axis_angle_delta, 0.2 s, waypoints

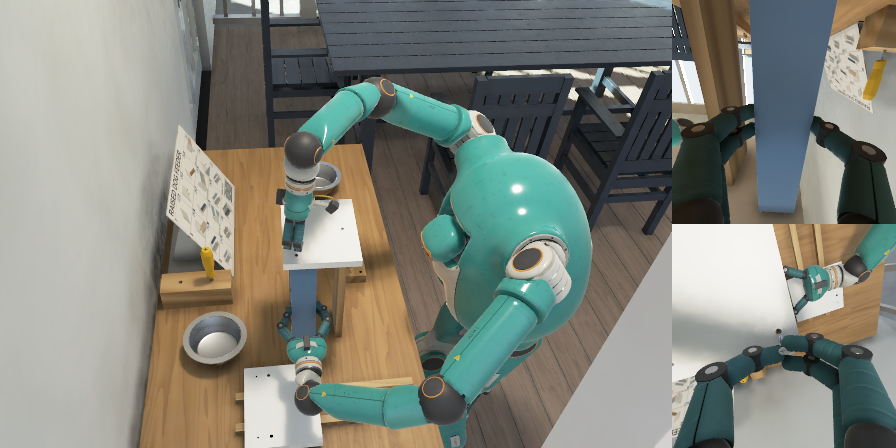R 516 78 400, 9 9 -99, 25 96 11, 0, tips 0 -8 129, 12 6 130, -12 5 130. L 498 84 172, -2 -100 1, 100 -2 -2, 53, tips 0 34 145, 12 -35 146, -12 -36 146. Base. Camera 576 954 1283, -12 -72 -68, -99 13 4

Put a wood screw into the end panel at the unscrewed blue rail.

right position: -0.1 -0.1 -0.4; thumb: 0.0 0.1 0.0; index: 0.0 -0.2 -0.1; middle: 0.0 0.0 0.0
left position: 0.0 0.0 -0.1; rotation: 0.33 0.94 0.06 0.2; gripper: 3.8; thumb: 0.0 -4.0 -1.6; index: 0.0 3.2 -1.0; middle: 0.0 3.4 -1.2
base: 0.0 0.0 0.0
